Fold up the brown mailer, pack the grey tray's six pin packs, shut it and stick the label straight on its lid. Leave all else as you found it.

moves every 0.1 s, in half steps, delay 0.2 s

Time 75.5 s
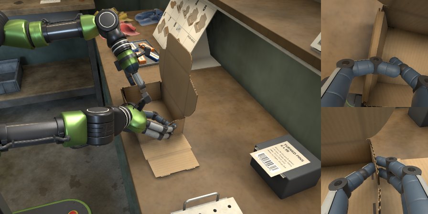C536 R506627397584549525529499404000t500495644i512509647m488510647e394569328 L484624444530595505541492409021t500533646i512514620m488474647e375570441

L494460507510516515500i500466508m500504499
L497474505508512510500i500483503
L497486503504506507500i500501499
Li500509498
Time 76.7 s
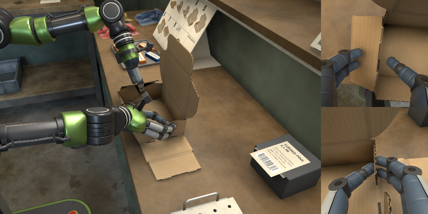C536 R506627397584549525529499404000t500494645i512510647m488509646e394569328 L482622446522597508533501405043t500529645i512472646m488466647e380570442

L499536498m500508499
hold
L498510499m500505499
Lm500504500
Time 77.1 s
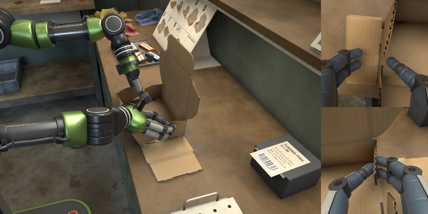C536 R507627397584549524529499404000t500494645i512510647m488509646e394569328 L482631445522597508533501405041t500529645i512472646m488471646e379570442

hold
Lm500502500
hold
Lm500501500
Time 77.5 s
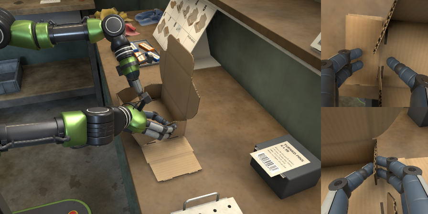C536 R507627397584549524529499404000t500494645i512510647m488509646e394569328 L482631445522597508533501405039t500529645i512472646m488474646e380570442

L501502498501500498500m500501501
L506500500502500494500m500500501
L516496502503500488500
L524494504502500484500
L524492504502500484500m500499501
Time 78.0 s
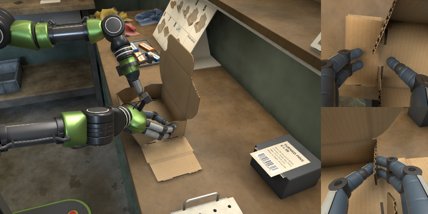C536 R507627397584549525529499404000t500494645i512510647m488509646e394569328 L483631445523597509533501406039t500529645i512472646m488474646e379570441

L517494505
Lm500498500
L504498501501500496500
L500498500
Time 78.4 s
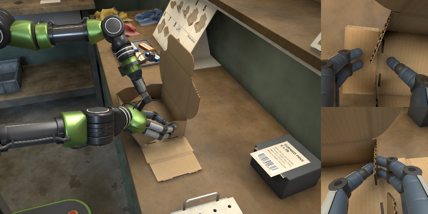C536 R507627397584549524529499404000t500494645i512510647m488509646e394569328 L486630446530595510533500406040t500529645i512472646m488473647e379570441

hold
hold
Rt500512494m500491496 Lt500503500
Lt500510500i500510502
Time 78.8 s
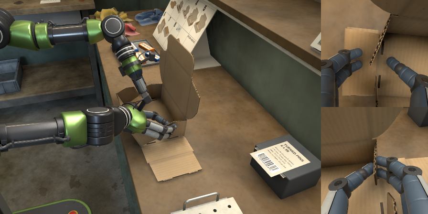C536 R507627397584549525529499404000t500494645i512510647m488509646e394569328 L487630446531594510533500406040t500529645i512472646m488472647e379570441

Lt500509500i500521493
Li500521493
Li500520492
Li500518490
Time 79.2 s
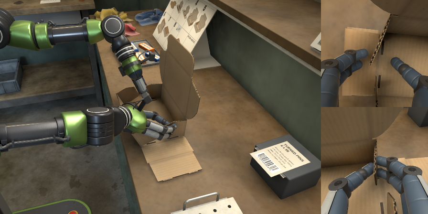C536 R507627397584549525529499404000t500494645i512510647m488509646e394569328 L487630446531594511533500406041t500538645i512486644m488472647e379570441

Li500516491
Li500512492
Li500506496
Li500506496
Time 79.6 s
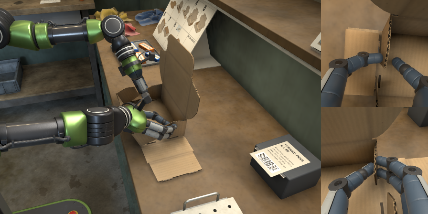C536 R507627397584549524529499404000t500494645i512510647m488509646e394569328 L487630446531594511533500406032t500539645i512506633m488472647e379570441

Li500506496
Li500505497
Li500502499
Li500498502
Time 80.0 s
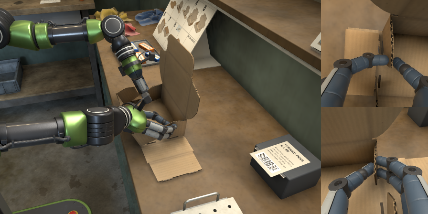C536 R507627397584549524529499404000t500494645i512510647m488509646e394569328 L487630446531594511533500405029t500539645i512513629m488472647e379570441

Li500493504
Lt500496500i500473514m500495500
L498500501t500501500i500457516m500488500
Lt500501500i500462512m500486500
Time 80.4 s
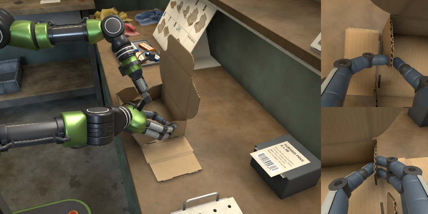C536 R507627397584549524529499404000t500494645i512510647m488509646e394569328 L487630446531594511533500405031t500539645i512509632m488472647e379570441

L497498505i500472505m500487500
L494498507m500491500
L492498508m500494500
L490498508
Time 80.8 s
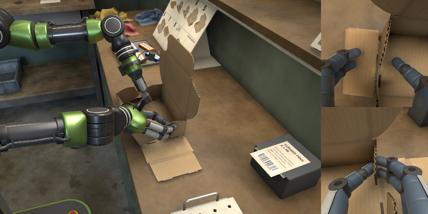C536 R507627397584549525529499404000t500494645i512510647m488509646e394569328 L487630447531594511533500405058t500539645i512467647m488460646e379570441

L487498509m500499501
L485498509m500502501
L485496509m500504501
L485496509i500499500m500505500
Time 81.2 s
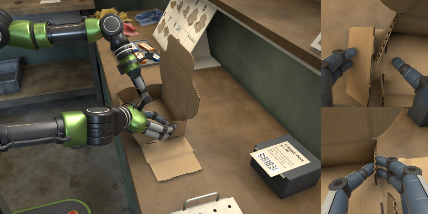C536 R507627397584549525529499404000t500494645i512510647m488509646e394569328 L485629448531594511533500405063t500539645i512462647m488455646e378570441

L485494509m500505500
L485492509m500505500
L485484509m500505500
L486474507
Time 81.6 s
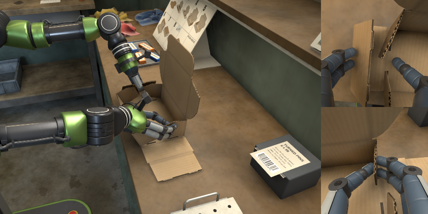C536 R507627397584549524529499404000t500494645i512510647m488509646e394569328 L483629449531594511533500405061t500539645i512462647m488459647e376570441

L487458503494502498500m500504500
Rm500492497 L487442501490504497500m500501500
L486422498485506496500m500499500
L484412498485506494500
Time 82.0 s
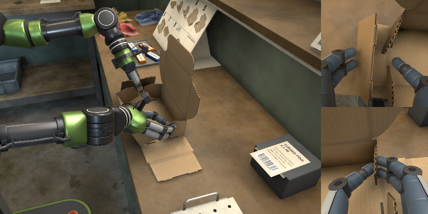C536 R507627397584549524529499404000t500494645i512510647m488509646e394569328 L481624450532594509532498405059t500539645i512462647m488463647e374570441

L482416497485506494500
L484432498487504494500
L488456499490504497500
hold
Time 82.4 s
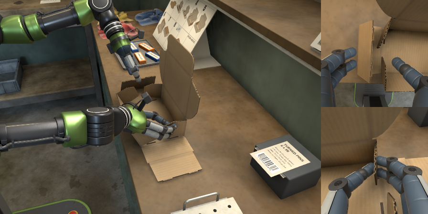C536 R507627397584549525529499404000t500494644i512510647m488509647e394569328 L479612450535594500529490405059t500539645i512462647m488462647e373570440

L496490499
hold
hold
hold
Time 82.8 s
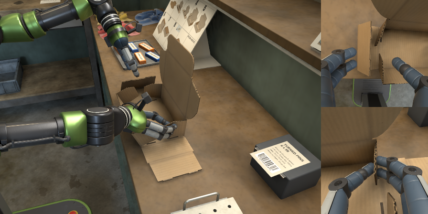C536 R507627397584549524529499404000t500494644i512510647m488509647e394569328 L478608450536593497528486405059t500539645i512462647m488462647e373570440

R498504499499500504500t500515492i500488495m500489496 L514506487513492497500
R496510499498500506500t500523485i500481491m500482492 L530514473528486495500
R494514498498500508500t500528481i500476488m500477489 L544520460539480494500
R494516498497500510500t500528480m500477488 L549520455544478491500
R494518498497500510500t500527481i500476488 L551526456544478491500
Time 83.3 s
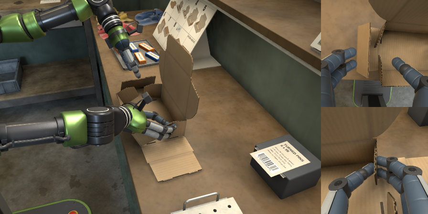C536 R506627397583550524529499404000t500495644i512510647m488509647e394569328 L480608448536593503530491405059t500539645i512462647m488462647e372570440

R494518498497498512500 L550534460542478490500
R494518500 L539550471531484492500
L527566484520490495500
L514572495
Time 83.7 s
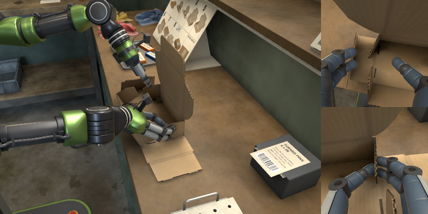C536 R506628396582553523528499404000t500496643i512510646m488509647e394569328 L488613442537588529542512410059t500539645i512462647m488462647e374570441

L509568498501500498500
Rt500525484i500475488m500476487 L506550487489502495500
L505530472475504493500
L505514466463506490500
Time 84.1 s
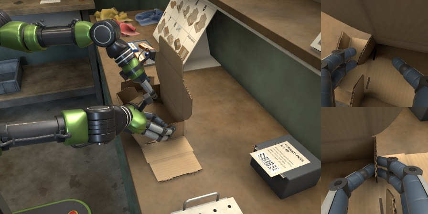C536 R506629396581554523529498404000t500496643i512510646m488509647e394569328 L491623440537585538546519413059t500539645i512462647m488462647e376570440

L507498465456506486500m500504500
L511492468455506482500i500501500m500505500
L515490469454504477500m500507499
L522490473458504472500i500504499m500506499
